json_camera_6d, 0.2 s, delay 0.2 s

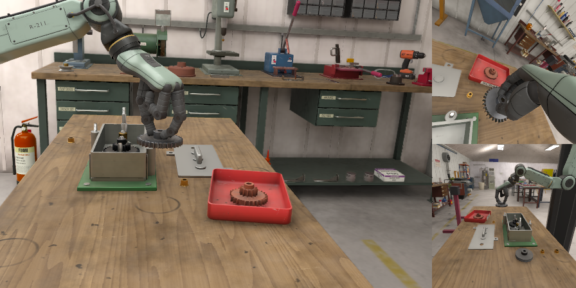R -117 -31 913, -5 96 26, 93 14 -34, 18, tips 20 37 148, 31 75 150, 8 74 149, -13 52 68. Base. Camera 364, 6 -96 -26
{"arm": {"position": [-0.117, -0.031, 0.913], "rotation": [0.364, -0.226, 0.903, 0.930, 0.141, -0.340], "gripper": 0.018, "thumb": [0.020, 0.037, 0.148], "index": [0.031, 0.075, 0.150], "middle": [0.008, 0.074, 0.149], "ring": [-0.013, 0.052, 0.068]}, "base": [0.000, 0.000, 0.000]}

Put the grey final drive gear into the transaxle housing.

{"arm": {"position": [-0.177, -0.054, 0.968], "rotation": [0.363, -0.226, 0.904, 0.930, 0.145, -0.337], "gripper": 0.004, "thumb": [0.024, 0.072, 0.134], "index": [0.027, 0.057, 0.143], "middle": [0.007, 0.059, 0.142], "ring": [-0.013, 0.052, 0.068]}, "base": [0.000, 0.000, 0.000]}
